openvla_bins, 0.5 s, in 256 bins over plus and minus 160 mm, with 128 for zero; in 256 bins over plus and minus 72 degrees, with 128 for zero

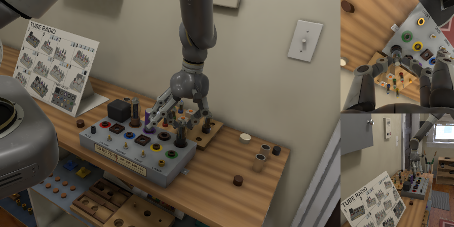R 39 28 875, -12 85 52, -99 -5 -15, 23, tips 0 -24 175, 30 108 171, 0 22 177, -30 95 176. Base. Camera 610, 7 -85 -52

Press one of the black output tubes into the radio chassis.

128 128 128 128 128 128 58 128 109 133 128 132 126 128 154 137 128 135 125 128 128 128
